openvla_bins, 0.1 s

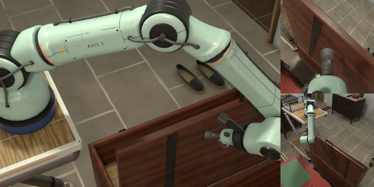R 178 111 1165, -68 2 73, 23 -94 24, 40. Camera 1867, -4 -70 -71

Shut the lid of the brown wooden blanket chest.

129 131 132 129 129 144 255
